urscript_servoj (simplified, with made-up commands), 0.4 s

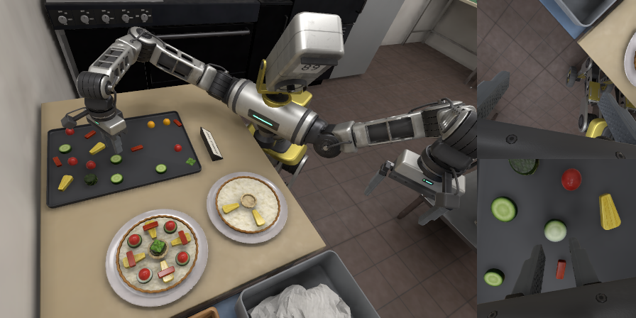R joints 131 50 -121 86 -65 94 32, 469 -310 67, 0 1 -100, -4 -100 -1, 30. L joints 11 132 14 89 134 -112 9, 292 413 235, 0 0 -100, 0 -100 0, 110. Torso joints 247. Base. Camera 772 235 675, -61 -27 -74, -54 83 14
right: servoj([2.2862, 0.8676, -2.1143, 1.5008, -1.1299, 1.6382, 0.5661])
right: rq_move(185)
left: servoj([0.1946, 2.3046, 0.2381, 1.5552, 2.3469, -1.9481, 0.1592])
left: rq_move(0)
set_torso([0.247])
set_base([0.000, 0.000, 0.0000])

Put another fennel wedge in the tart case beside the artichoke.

right: servoj([2.2329, 0.9490, -2.1205, 1.3702, -1.2148, 1.6574, 0.2590])
